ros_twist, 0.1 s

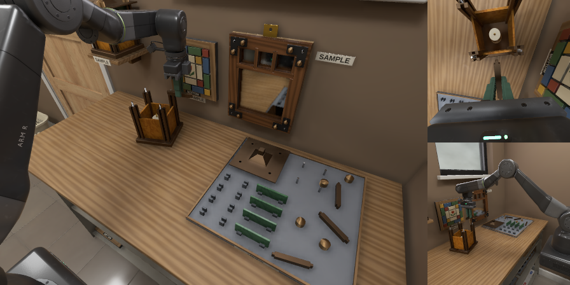R 738 131 212, -1 4 -100, 96 28 0, 12. Base. Camera 186 -351 596, 64 40 -66, 51 -86 -3

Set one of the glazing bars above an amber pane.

twist: {linear: {x: 0.040, y: 0.261, z: 0.061}, angular: {x: 0.03, y: 0.02, z: 0.07}}
gripper: {position: 0.000}
cmd_vel: {linear: {x: 0.000, y: 0.000}, angular: {z: 0.00}}
